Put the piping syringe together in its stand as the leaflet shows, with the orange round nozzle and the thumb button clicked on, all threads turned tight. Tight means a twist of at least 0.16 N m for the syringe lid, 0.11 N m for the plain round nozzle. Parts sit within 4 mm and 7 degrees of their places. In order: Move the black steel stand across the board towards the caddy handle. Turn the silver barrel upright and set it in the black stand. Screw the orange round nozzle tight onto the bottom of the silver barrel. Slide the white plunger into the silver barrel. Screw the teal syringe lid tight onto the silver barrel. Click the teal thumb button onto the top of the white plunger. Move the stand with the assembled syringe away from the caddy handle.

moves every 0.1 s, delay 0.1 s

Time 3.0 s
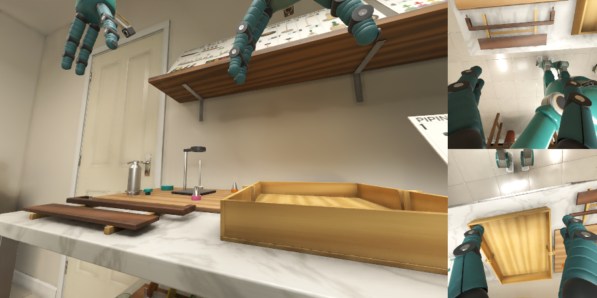C492 R522460297499600500411499545126t500425646i512574647m488574647e584419258 L434440324501600500589499455126t500575645i512426647m488426647e395418272 E527492

hold
R500497500e501503504 L500497499
R499491499e501507510 L499491499e499492498
R499483499501500500500e500504513 L499484499501500500500e498485498
R499477499e498498511 L499477498e498480499
R499471499501500499500e495493508 L499471498501500499500e499477500
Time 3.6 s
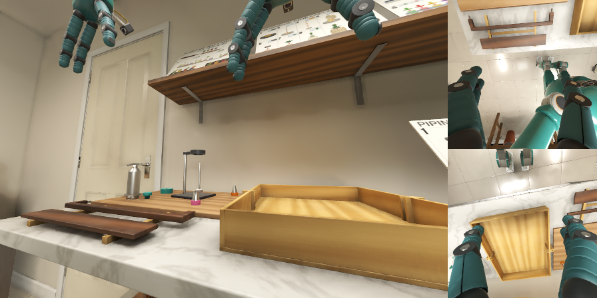C492 R522459296499600501411499545126t500425646i512574647m488574647e584426261 L433439323501600501589500455126t500575645i512426647m488426647e395419271 E527492

R499473499e494490505 L500473498e498478501
R500477499e496487501 L500477499e496479501
R500479499e496485499 L499479499e496479501
R499479499501500500500e496484497 L499479499e495479501
R499479499e495484496 L500478499501500500500e496477500
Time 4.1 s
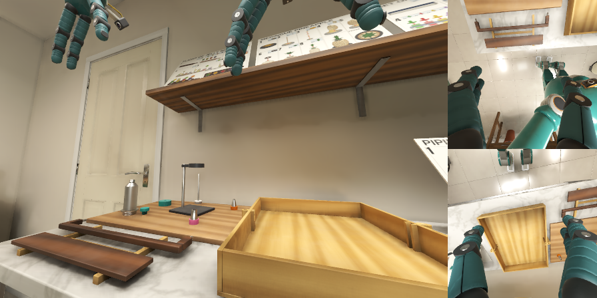C492 R521458294500600502411499545126t500425646i512574647m488574647e580433261 L432439321502600501589499455126t500575645i512426647m488426647e393421269 E527492

R500480499e494485495 L500479500e498476498
R501482501499500500500e493488495 L501482501500500500500e500475497
R501487502e493491494 L502487503499500500500e502474496
R502494503499500501500e495493492 L503494505498500500500e503477496
R502502504498500501500 L503501505e503488501
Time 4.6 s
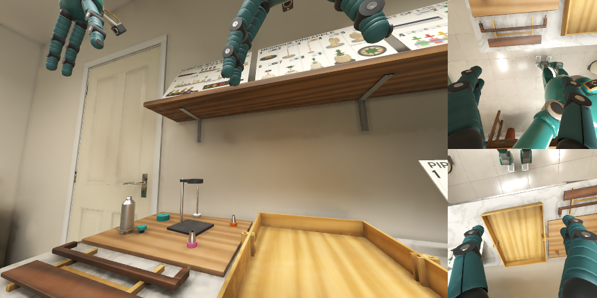C492 R520464293500600502410499545126t500425646i512574647m488574647e576441257 L431445320501600501590499455126t500575645i512426647m488426647e392423266 E527492

L502503504499500501500e501499503
hold
hold
hold
R500499499 E500540
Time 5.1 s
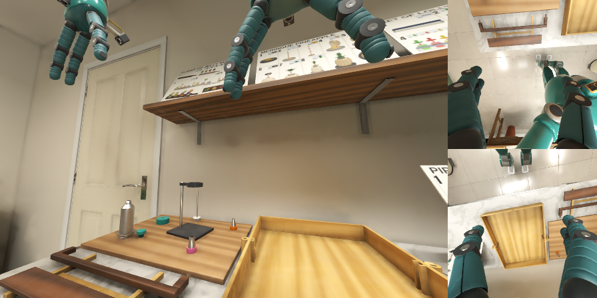C492 R520468294499600500411499545126t500425646i512574647m488574647e576444256 L432448321500600499590500455126t500575645i512426647m488426647e393422267 E527492

hold
hold
hold
hold
hold
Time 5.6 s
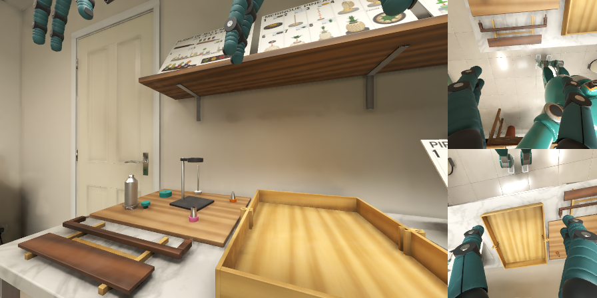C500 R521465293499600500410499545126t500425646i512574647m488574647e576441255 L432445320500600499590500456126t500575645i512426647m488426647e393419266 E527500

hold
B501502501
B502505504
B504509506
B506513508
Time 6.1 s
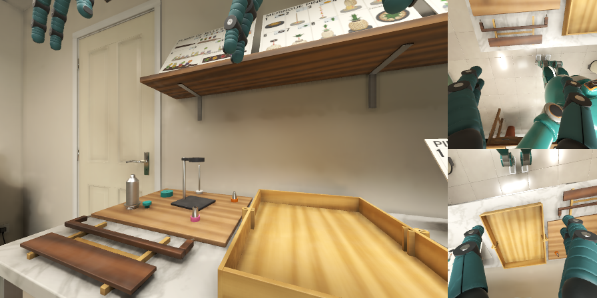C500 R521465293499600500411499545126t500425646i512574647m488574647e576441255 L432445320500600500590500456126t500575645i512426647m488426647e393419266 E527500

B507516511
B508519513
B510522515
B511524517
B512527519
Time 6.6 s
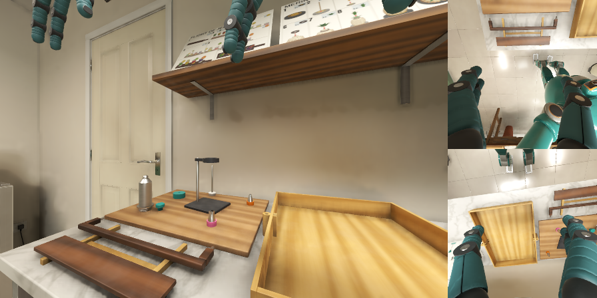C500 R521465293499600500410499545126t500425646i512574647m488574647e577441254 L432445320500600500590500456126t500575645i512426647m488426647e394419266 E527500

B513530520
B514532522
B515534523
B516535524
B516537525
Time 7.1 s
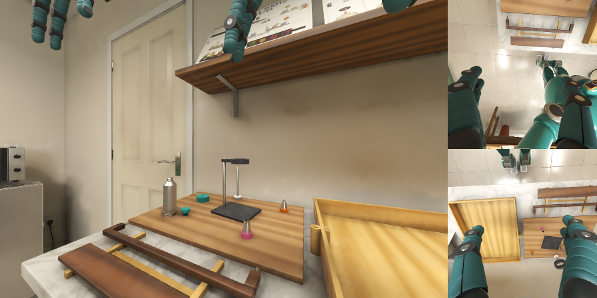C500 R521465293499600500410499545126t500425646i512574647m488574647e577441253 L432445320500600500590500456126t500575645i512426647m488426647e395419265 E527500

B516538526
B516539527
B517539527
B517539527
B517539527
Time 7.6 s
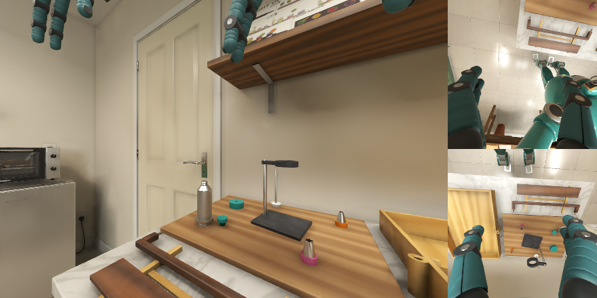C500 R520465293500600500410499545126t500425646i512574647m488574647e578441253 L432445320500600500590499456126t500575645i512426647m488426647e395419265 E527500

B517538526
B516537526
B515537525
B515535524
B515533522
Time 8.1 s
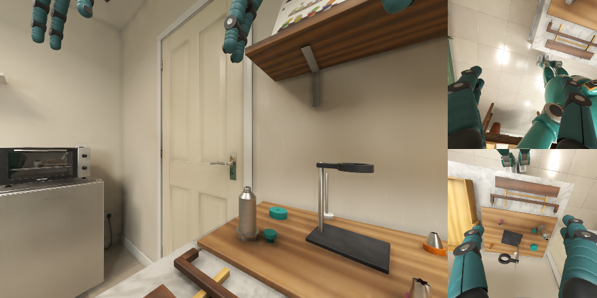C500 R520465293499600500410499545126t500425646i512574647m488574647e577441253 L432445320500600500590499456126t500575645i512426647m488426647e395419265 E527500

B514531521
B512529520
B511526518
B510523516
B509520514
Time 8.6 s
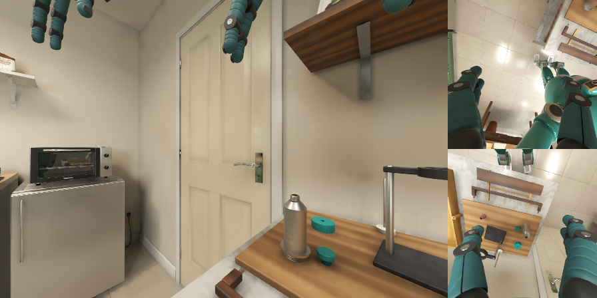C500 R520465293500600500410500545126t500425646i512574647m488574647e577441254 L432445320500600500590499456126t500575645i512426647m488426647e394419265 E527500

B508517512
B507514510
B505511508
B503508505
hold
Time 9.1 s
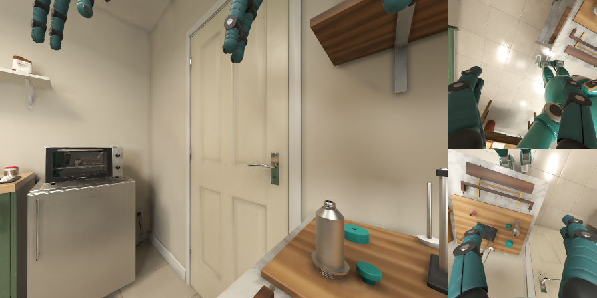C500 R520465293500600500410499545126t500425646i512574647m488574647e576441255 L432445320500600499590499456126t500575645i512426647m488426647e393419266 E527500

hold
hold
hold
hold
hold
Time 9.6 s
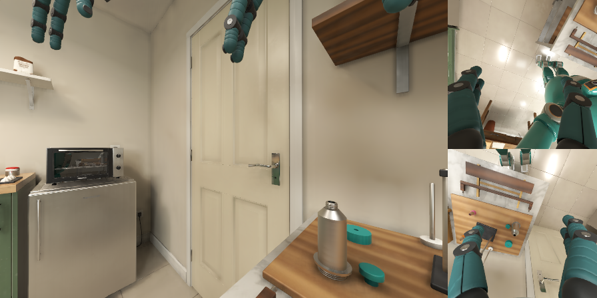C500 R521465293499600500410499545126t500425646i512574647m488574647e576441255 L432445320500600500590500456126t500575645i512426647m488426647e393419266 E527500

E492502
E468507
E435514
E405521
E390524
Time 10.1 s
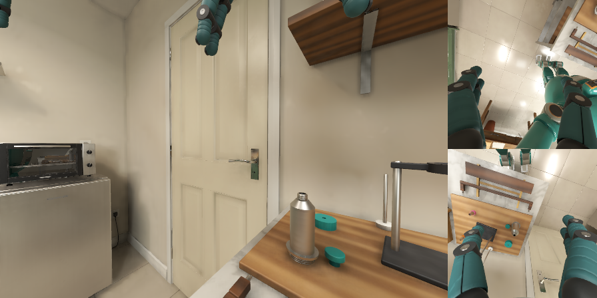C502 R510464295499600500404499529126t500425646i512574647m488574647e571440267 L418444307500600500596500471126t500575645i512426647m488426647e388418248 E517502

E393523
E416518
E450511
hold
hold
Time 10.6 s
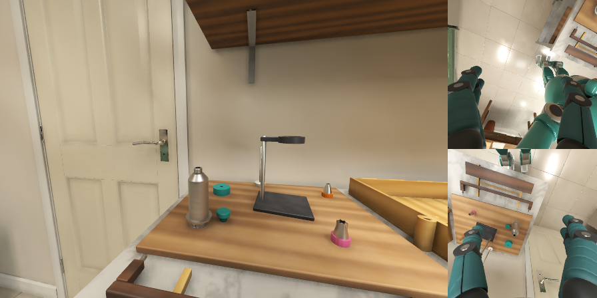C508 R480462292499600500401499483126t500425646i512574647m488574647e547438294 L392442261500600500599500517126t500575645i512426647m488426647e392416195 E491508

hold
hold
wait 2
R505502504501499500500t500506500i500494500m500494500e508497500 L503505503t500494500i500506500m500506500
R511506509501498501500t500512500i500488500m500488500e519494501 L507511507501499499500t500488500i500512500m500512500
R521511516502496502500t500511500i500489500m500489500e533492501 L513521514503498497500t500488500i500512500m500512500
